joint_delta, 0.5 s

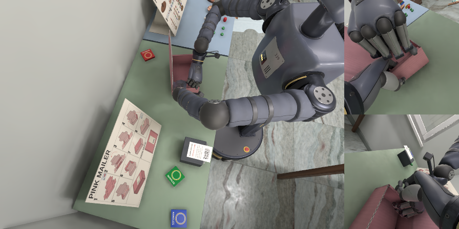R joints 39 50 -64 125 61 -47 -33, 401 -59 92, 31 13 -94, -3 99 13, 0, tips 35 65 102, 20 42 63, 5 41 64, -10 38 58, -22 38 55. L joints 96 8 -138 88 -9 16 91, 454 -55 34, -1 -6 -100, 11 99 -6, 3, tips 15 -43 122, 20 -62 125, 5 -60 124, -13 -61 120, -28 -60 110. Torso joints 689. Base. Camera 546 470 973, -3 -38 -92, -100 6 1

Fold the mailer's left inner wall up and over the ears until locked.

R500500500498502501498500t500500500i500500500m500500500r500500500l500500500 L511463472487506497524497t502481493i500514495m500509496r500501500l500500500
